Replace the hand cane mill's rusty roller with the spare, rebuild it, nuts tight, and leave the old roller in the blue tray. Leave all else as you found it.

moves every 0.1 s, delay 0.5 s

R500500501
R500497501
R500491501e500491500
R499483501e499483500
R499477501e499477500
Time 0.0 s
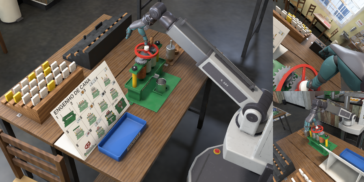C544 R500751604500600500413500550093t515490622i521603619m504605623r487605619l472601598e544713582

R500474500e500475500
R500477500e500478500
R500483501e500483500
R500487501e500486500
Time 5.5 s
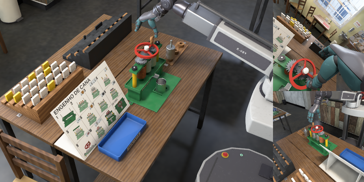C544 R521734592500600500413500550093t515490622i521603619m504605623r487605619l472601598e567690569

hold
hold
hold
hold
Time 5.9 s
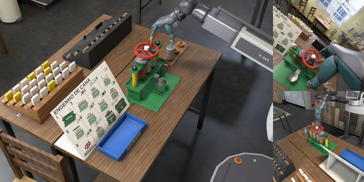C544 R535733583500600500413500549093t515490622i521603619m504605623r487605619l472601598e581690560

hold
hold
hold
hold
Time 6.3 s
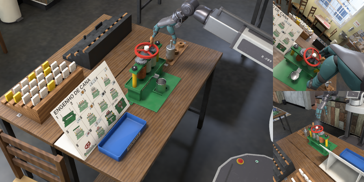C544 R535734584500600500413500549093t515490622i521603619m504605623r487605619l472601598e582690560

Ri501500500r500493502l500498501
Ri502500500m501500500r500464501l501481507
Ri502500500m502500500r501442485l504457503
Rm502500500r503439464l509440482
Rr504461462l509451468
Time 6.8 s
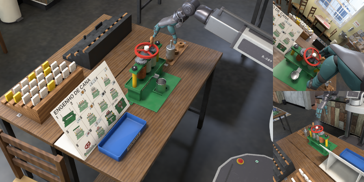C544 R535734583500600500413500549093t515490622i521603619m504605623r487605619l472601598e582690560

Rr503484472l507474470
Rr501497489l503492483
Rr500499494
R495503504t500504500i500497501m500496500
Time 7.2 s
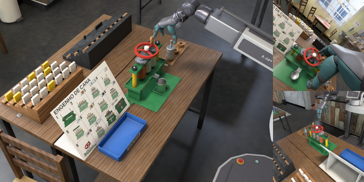C544 R535734583500600500413500549093t515490622i523603619m506605623r490540599l477548596e582690560

R488508508t500507500i500494502m500493500
R479514513500501500500t500510500i500491503m500490500
R471518518t500511500i500492502m500489500
R468521520500501500500t500511500i500491502m500489500
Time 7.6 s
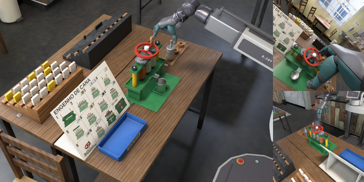C544 R535734583500600500413500549093t515490622i523603619m506605623r491532581l481532572e582690560

R468521520500502500500t500511500i500491501m500489500
R474517517t500510500i500490501m500489500
R481512513t500507500i500489500m500489500
R490507507t500506500i500489500m500490500
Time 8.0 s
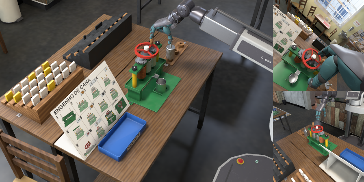C544 R527739588500600500413500550080t515500622i523595622m506595623r491532579l482532571e573695565

R496502503t500505500i500495500m500495500
Rt500506500i500496500m500496500
Rt500499500i500499500m500499500r500499499l501500500
Rt501511497i500490499m500490497r500499497l501500498
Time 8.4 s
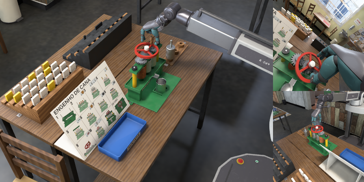C544 R515747595501600500414501552055t515512622i523583623m506581623r491532579l482532571e562701572

Rt500497500i500499500m500499500r500500499l501500500
Rt499500500i501500500
Rt500504500i500499500m500501501
Rt500502500i500501500m500502500
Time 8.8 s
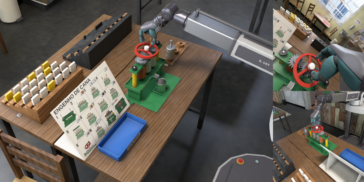C544 R514748596500600500414500552043t515518622i523576623m506575623r491532579l482532571e561701572

R500507501
R499517501
R499522501
R499520501
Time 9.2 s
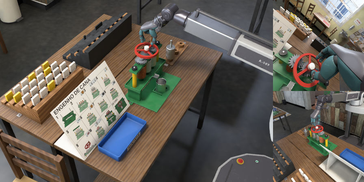C544 R514748596500600500414500552038t515520622i524573623m506573623r491532579l482532570e561701572

R500513501
hold
hold
hold
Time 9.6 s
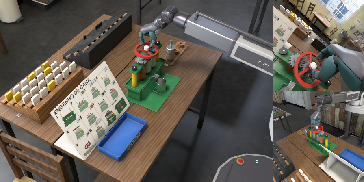C544 R514755596500600500414500552038t515521622i524574623m506574623r491532579l482532570e561706572

hold
Rt500501500i500499500m500499500
Rt500504500i500496500m500496500
hold
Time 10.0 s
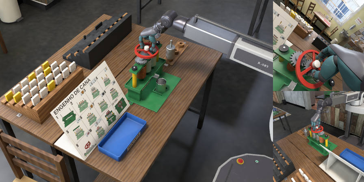C544 R514757596500600500414500552038t515521622i524574623m506574623r491532579l482532570e561709572

Rt500504500i500496500m500496500
Rt500504500i500496500m500496500
Ri500496500m500496500
Rt500503500i500496500m500496500
Rt500504500i500496500m500496500
Ri500495500m500496500
Rt500501500i500501500m500496500
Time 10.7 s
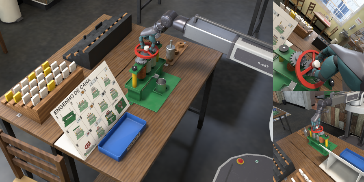C544 R514757596500600500414500552028t515526622i524569623m506569623r491532579l482532570e561709572

Ri500498500m501500500
Rt501512496i499492498m500496498r500499497l501500499
Rt502521492i498487497m500491496r500499496l501499497
Rl502499496
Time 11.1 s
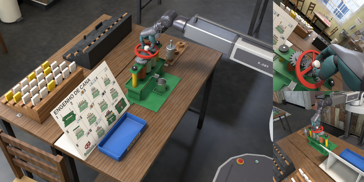C544 R514757596500600500414500552022t515529622i524566623m506565623r491532579l482532570e561709572

Rt502519493r500499496l502499496
Rr500499496l502500496
Rr500499496l501499496
Rr500499496l501499496
Rr500499496l501500496
R500499500r500499496
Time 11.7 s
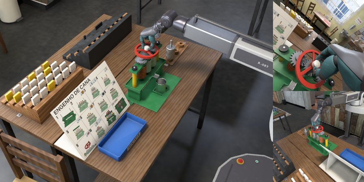C544 R514757596500600500414500552018t515531621i524565623m506563622r491531575l483531566e561709572

R500496500r500499496
R500493501t503518493r500499496l500500498
R500493501t503520493i498487497m499491497r500500496
Rt503518493i499488497m499492497r500500496l500501499
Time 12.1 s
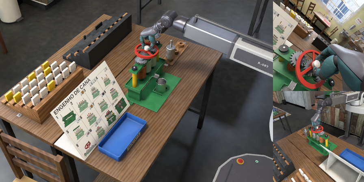C544 R514757596500600500414500552018t515531621i524565623m506563622r491530572l484530562e561709572

Rr500500496l500501499
hold
hold
hold
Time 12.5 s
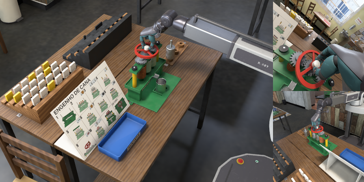C544 R514755596500600500414500552018t515531621i524565623m506562622r492529567l483530558e561707572

R500495501t503517494m500493497
R500490501t503515495i497489498m500494498
R500489500
R500491500t502514496i498490498m500495498
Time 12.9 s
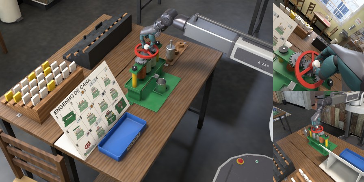C544 R514755596500600500414500552017t515531621i525565623m506562622r492529565l483531556e561707572

R500495501
Ri499491498m500496498
R500500501
hold
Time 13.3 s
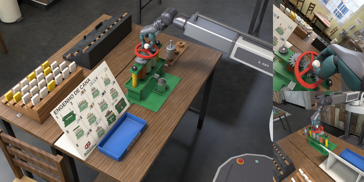C544 R514752596500600500414500552018t516531621i524565623m506562622r492528565l483531556e561705572

hold
R508492501
R517484501
R522479502t502516495
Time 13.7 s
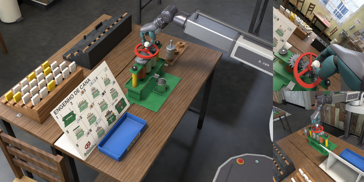C544 R514750596500600500414500552018t516530622i524564623m506561622r492528565l483531556e561704572

R522478502
R519484501
R516490502
R516495502
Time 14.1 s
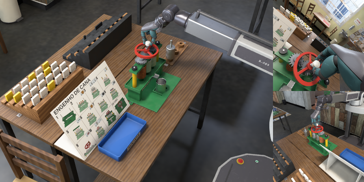C544 R519746596500600500414500552018t516530622i524564623m506561622r492528565l483531556e564701572

R517499501
R517508501
R517519502
R520531502
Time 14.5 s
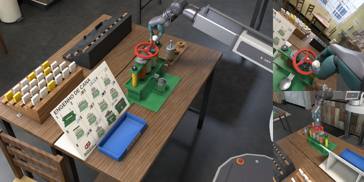C544 R527739597500600500414500552018t515530622i524564623m506562622r492528565l483531556e572695572

R522541502
R519548502t502517494i498490498
R514551502500501500500
R511552501
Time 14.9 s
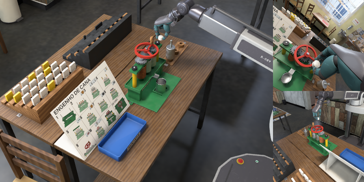C544 R534743597500600500414500552018t515530622i524564623m506562622r492528565l483531556e580698572

R509552500500500500500
R508553501
R509552501
R509552501
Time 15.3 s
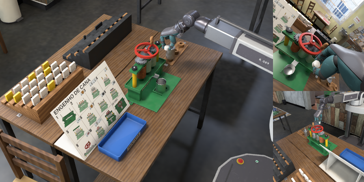C544 R542764598500600500415500552018t515530622i524564623m506562622r492528565l483531556e587715571

R508552501
R508552501
R508549501
R506539500
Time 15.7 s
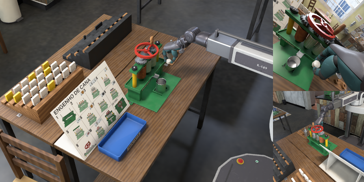C544 R547790598500600500415500552018t515530622i524564623m506562622r492528565l483531556e591735571

R504529500
R502521501
R501515501
R501513500
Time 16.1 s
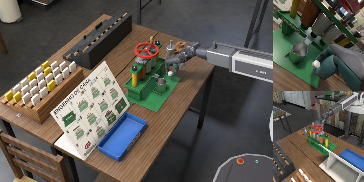C544 R550812598500600500415500552018t515530622i524564623m506562622r492528565l483531556e594753571

R500511500
R500507501
hold
hold
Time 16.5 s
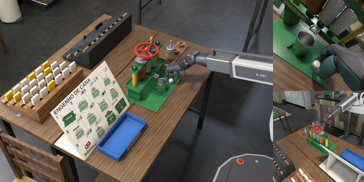C544 R551820598500600500415500552018t515530622i524564623m506562622r492528565l483531556e595762571

hold
hold
R499500500t501508497i499495499m500498499r500500499
Rt499500500i500499500m500499500r500500499
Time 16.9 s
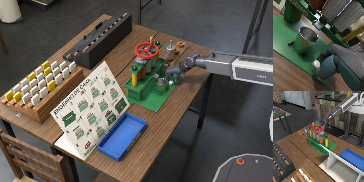C544 R551823598500600500415500552018t515530622i524564623m506562622r492528565l483531556e595765572

R500499501t500499500i500501500m500501500r499500500
R500499501i500501500r499500500
Rt501500500i500501500m500502500r500500499
R499499500i500501500r500500499
R500489500t500496500i500506500m500506500r501500500l500500501
R500477501t500491499i500511499m500509500r500500503l500500502
R500463501t500490499i500511499m500511500r500502509l500500507
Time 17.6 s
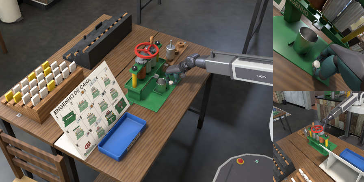C544 R551823598500600500415500552021t515528622i524565623m506563622r491528565l483531556e595764572

R499452501t500489500i500510500m500512501l500501511
R498447501t500490500i500509500m500512500r500502508l500501507
R497446500t500489500i500509500m500512500r500501503l499501505
R496446500500499500500t500489500i500510499m500511500r500501503
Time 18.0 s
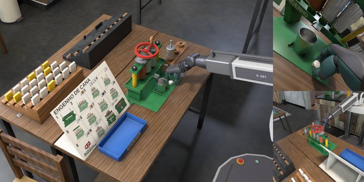C544 R551818598500600500415500552030t515525622i524571623m506569622r492528566l483531557e595760571

R496446501t500488500i500511499m500511500l500501505
R496446501t500488500i500511498m500511500
R495446501499499500500t500489500i500510498m500511500
R493446501t500492500i500507498m500508500l500500501
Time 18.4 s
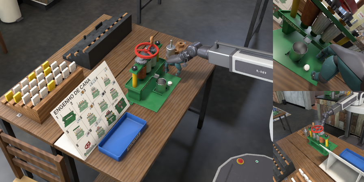C544 R551795598500600500415500552057t515512622i524584623m506583623r492531576l482532566e595741571

R491447501500498500500
R487450501500497500500
R484453500500497500500
R486463500500498500500
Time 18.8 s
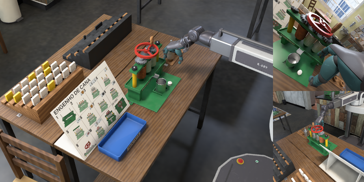C544 R549774598500600500414500551082t515499622i524596622m506596623r492531578l482532570e594721571

R489474501500498500500
R488483501
R485490501499498500500
R479494501499496500500
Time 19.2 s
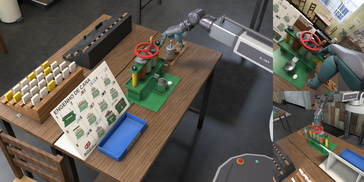C544 R544748598500600500412500548093t515493622i524601620m506602623r492532578l482532570e589702572

R472498501500495500500
R462504501500493500500
R455510501500492501500
R455519500500492501500
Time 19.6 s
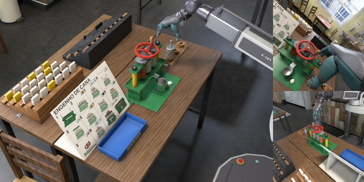C544 R539740598500600500411500546093t515493622i524601620m506602623r492532578l482532570e584695574

R459526500500493500500
R468522500500495501500
R479516500500496501500
R491508501
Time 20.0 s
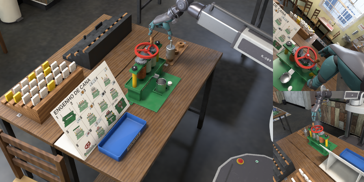C544 R525740598501600500407501538093t515493622i524601620m506602623r492532578l482532570e570695578

hold
R500500501
hold
hold
